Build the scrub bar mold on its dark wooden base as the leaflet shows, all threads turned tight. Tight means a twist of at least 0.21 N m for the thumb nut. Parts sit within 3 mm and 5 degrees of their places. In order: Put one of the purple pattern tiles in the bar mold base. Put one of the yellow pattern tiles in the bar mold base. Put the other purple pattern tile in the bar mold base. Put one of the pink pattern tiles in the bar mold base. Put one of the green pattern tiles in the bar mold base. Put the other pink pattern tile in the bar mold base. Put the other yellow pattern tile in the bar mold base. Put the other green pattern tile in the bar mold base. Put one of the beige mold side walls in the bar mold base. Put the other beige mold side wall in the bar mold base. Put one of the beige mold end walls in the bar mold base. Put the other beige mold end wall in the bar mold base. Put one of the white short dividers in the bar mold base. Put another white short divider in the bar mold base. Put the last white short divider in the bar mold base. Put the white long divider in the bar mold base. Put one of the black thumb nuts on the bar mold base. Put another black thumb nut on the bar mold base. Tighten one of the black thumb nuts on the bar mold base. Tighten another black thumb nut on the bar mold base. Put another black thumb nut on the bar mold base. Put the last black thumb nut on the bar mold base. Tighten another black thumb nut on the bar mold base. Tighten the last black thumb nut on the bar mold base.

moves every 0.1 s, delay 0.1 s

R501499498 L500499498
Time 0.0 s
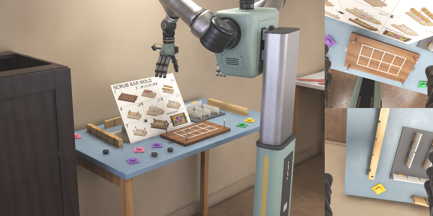C517 R594648915501600499444500417126t500425645i523574647m500574647r477574647e651544880 L505628825500600501556499583126t500576645i523426647m500426647r477426647e495521756

R501502498 L500502498
R501508498e498509501 L500509498e501511503
R500516498e498517501 L501517498e501519502
R500519498e498521500 L501519498e501522501
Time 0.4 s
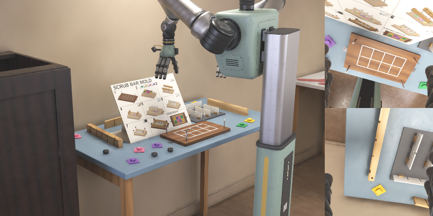C517 R594651915501600499444500417126t500425645i523574647m500574647r477574647e651545880 L505631825500600501556499583126t500576645i523426647m500426647r477426647e495523756

R500515499e499517500 L500515499e501518501
R501507498e499510500 L500509499e501511502
hold
L501499497
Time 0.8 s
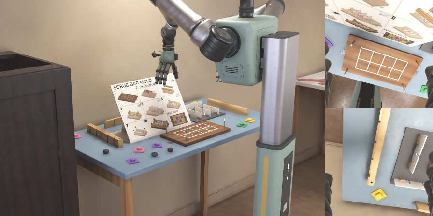C517 R594657915501600499444500417126t500425645i523574647m500574647r477574647e651552880 L505636825500600501556499583126t500576645i523426647m500426647r477426647e495530756

hold
hold
R501503499 L496500488500499500500t500499500i500501500m500501500r500501500
R501507499t500504500i500496500m500496500r500496500 L491500475500497500500t500496500i500504500m500504500r500504500
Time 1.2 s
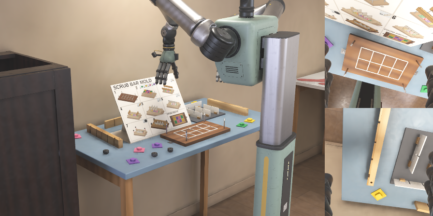C517 R594657915501600499444500417126t500425645i523574647m500574647r477574647e651553880 L504636823500600501555500583126t500575645i523426647m500426647r477426647e494530754

R501507498t500507500i500493500m500493500r500493500 L485499460500495500500t500492500i500508500m500508500r500508500
R500506497t500510500i500490500m500490500r500490500 L481499448500493500500t500490500i500509500m500509500r500509500
R501507497t500510500i500490500m500490500r500490500 L480499442500492500500t500490500i500510500m500510500r500510500
R501508498t500509499i500490499m500490499r500490499 L480499441500491500500t500491500i500510500m500510500r500510500
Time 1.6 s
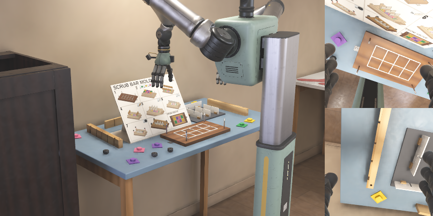C517 R594661915501600499444500417113t500433646i523564647m500564647r477564647e650554881 L497637807500600501549499587113t500566645i523436647m500436647r477436647e487528743

R501508499t500507499i500490499m500490499r500490499 L480499441500489500500t500493500i500511500m500511500r500511500e486496448
R501508500t500506500i500489500m500489500r500489500 L479499443500489500500t500494500i500511500m500511500r500511500e490497448
R502508499t500506500i500489500m500489500r500489500 L479499442500488500500t500494500i500511500m500511500r500511500e488505445
R501507498t500507500i500489500m500489500r500489500 L479499442499487500500t500493500i500511500m500511500r500511500e485517440
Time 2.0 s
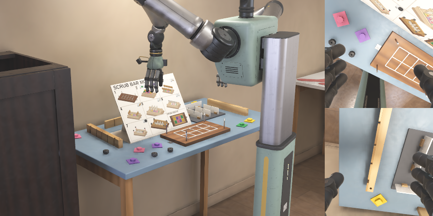C517 R594665915501600499444500417089t500442645i523549647m500549647r477549647e649556882 L487636779500600502532498595089t500557646i523450647m500450647r477450647e478527712

R500507498t500509500i500489500m500489500r500489500 L479499441499487500500t500492499i500511500m500511500r500511500e486526438
R500507498t500509500i500489500m500489500r500489500 L479500441499487500500t500491499i500511500m500511500r500511500e494524437
R500507499t500510500i500488500m500488500r500488500 L479500441500487500500t500490500i500512500m500512500r500512500e504518440
R501508499t500510500i500488500m500488500r500488500 L480500441499486500500t500490500i500512500m500512500r500512500
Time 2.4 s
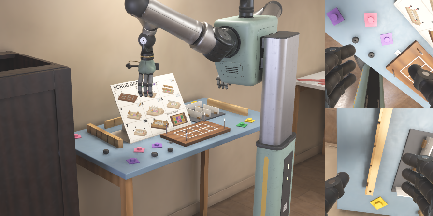C517 R593669915501600499444500417067t500451645i523536647m500536647r477536647e648557882 L477637754500600502512498599067t500548645i523464647m500464647r477464647e475537684

R502508499t500510500i500489500m500489500r500489500 L480504443499486500500t500490500i500511500m500511500r500511500
R502508499t500509500i500495500m500495500r500495500 L480511444499487500500t500491500i500505500m500505500r500505500
R500507499t500510500i500496500m500496500r500496500 L481522449499488501500t500490500i500504500m500504500r500504500
R500507498t500511499 L483533455500488501500t500489500
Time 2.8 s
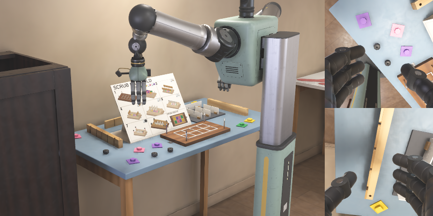C517 R594672915501600499444500417047t500462645i523527647m500527647r477527647e646558883 L468642731500600502493499600047t500538645i523473647m500473647r477473647e480550661

R500508499t500501499i500499500m500499500r500499500 L487545465500488500500t500499500
R500508499t500508498i500495499m500495499r500495499 L491552477499489500500t500492498i500505499m500505499r500505499e499535489
R501508500t500502500i500499500m500499500r500499500 L496556487499490501500t500498500i500500499m500500499r500500499
R501508500t500504500i500501500m500501500r500501500 L499557495500490501500t500495500i500499500m500499500r500499500e491525508
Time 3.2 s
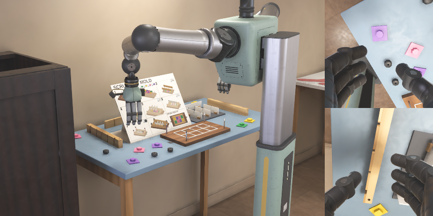C517 R594676914501600499444500417037t500468644i523524646m500524646r477524646e645559884 L464660720501600501478499598037t500532645i523476646m500476646r477476646e482562654

R501508500i500502500m500502500r500502500 L500555500500492501500t500496500i500501500m500501500r500501500e489524510
R502508499t500509498i500496499m500496499r500496499 L501553500501493501500t500488497i500506499m500506499r500506499e490528511
R501507499t500500501i500501500m500501500r500501500 L501542501501495501500t500498500i500499500m500499500r500499500e493523507
R501507499t500499500i500501500m500501500r500501500e497502502 L501529500e495518506
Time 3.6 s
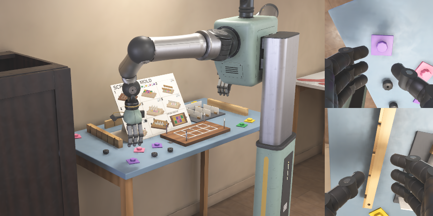C517 R594680915501600499444500417031t500474644i523523646m500523646r477523646e643561885 L464686719500600500466500594028t500524644i523478646m500478646r477478646e477575658

R501504499t500499501e494500502 L500514500
L501505500501500500500
hold
hold
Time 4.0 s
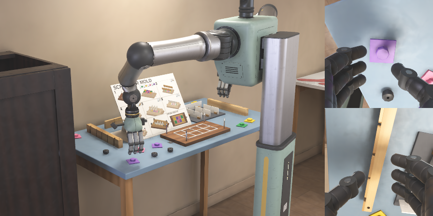C517 R594682915501600499444500417035t500472645i523525646m500525646r477525646e643561885 L464690720500600501466499594034t500526645i523475646m500475646r477475646e477578658

hold
hold
L501499499
R501498498
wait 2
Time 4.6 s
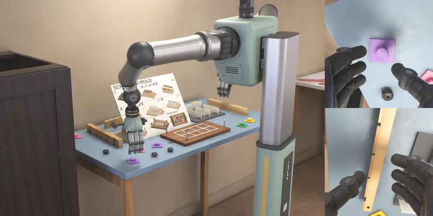C517 R594681914501600499444500417034t500473645i523525646m500525646r477525646e643561885 L464690720500600501466499594034t500527645i523475646m500475646r477475646e477578658

hold
L500514501500499500500
L500528502500497500500e493515513
L500531501
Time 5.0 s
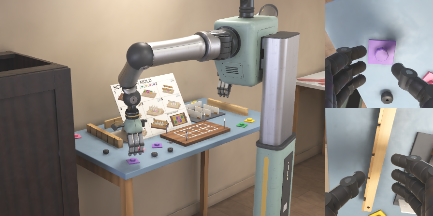C517 R594681914501600499444500417034t500473645i523525646m500525646r477525646e643561885 L464696720500600501464499593034t500527645i523475646m500475646r477475646e476581661

L500525500
L501514499
R502499499
hold
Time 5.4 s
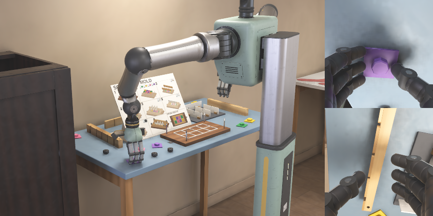C517 R594681914501600499444500417034t500473645i523525646m500525646r477525646e643561885 L463702721499600501463499593034t500526644i523474646m500474646r477474646e475583662

hold
Lt500500501r500501500
Lt500496500r500504500
hold
Lr500505500
Lt500496500
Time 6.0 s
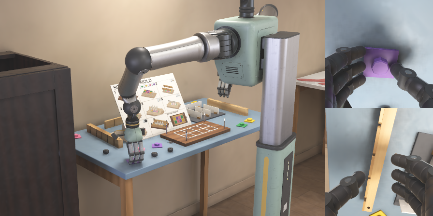C517 R594681915501600499444500417034t500473645i523525646m500525646r477525646e643561885 L463702721499600501463498593033t500524644i523474646m500474646r477475647e475583662

L501503498r500505500
Lt500496500r500505500
Lt500501500
Lr500506499
hold
hold
Lt500501501r500506500
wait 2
Lt500494499i500503500m500503500r500504499
Lt500482494i500510498m500510498r500511497
Lt500471487i500515495m500515495r500517494
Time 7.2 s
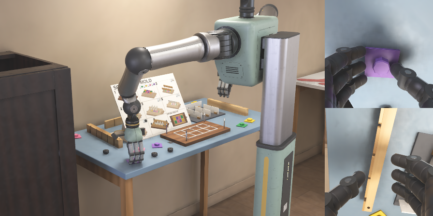C517 R594681915501600499444500417034t500473645i523525646m500525646r477525646e643561885 L463701720500600501463499593031t500524645i523475646m500476646r477476647e475583662

Lt500469485i500516495m500516495r500519493
L501502498r500518494
L502491499500501500500
L504478503500503500500
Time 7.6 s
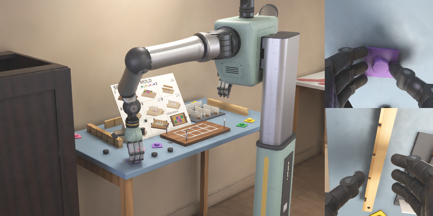C517 R594681915501600499444500417034t500473645i523525646m500525646r477525646e643561885 L463701720500600501463499593029t500524645i523477646m500477646r477477647e475583663

L513467517500507500500
L524465531500512500500
L531474542500516500500
L535485548500518500500e477494547
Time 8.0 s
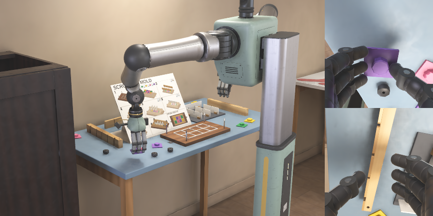C517 R594681914501600499444500417034t500473645i523525646m500525646r477525646e643561885 L469690727500600501473499596029t500523644i523477646m500477646r477477647e473580664

L537494551500520500500
L537498550500521500500
L539500550500523500500
L538499550500523500500
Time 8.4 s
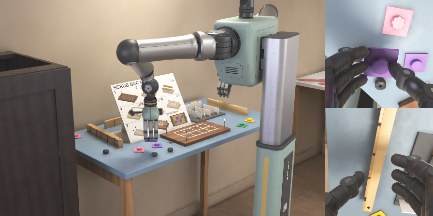C517 R594681915501600499444500417034t500473645i523525646m500525646r477525646e643561885 L487686752500600500507500600029t500523644i523477646m500477646r477477647e464580695

L537499550501524499500e498503570
L537499551501524499500
L537500551501523500500
L538500550500522500500
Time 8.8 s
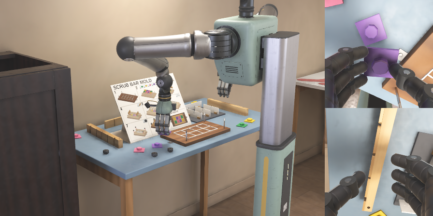C517 R594681915501600499444500417034t500473645i523525646m500525646r477525646e643561885 L501686772501600501537499593029t500523644i523477646m500477646r477477647e464581717

L537499550500520500500
L537500550501519500500
L536503548501516500500
L534506544501513500500
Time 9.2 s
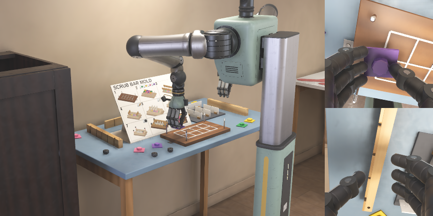C517 R594682915501600499444500417034t500473645i523525646m500525646r477525646e643561885 L520686797501600500566499575029t500523644i523477646m500477646r477477647e476584751

L524511531501509500500
L513514516501505500500
L505510505
hold
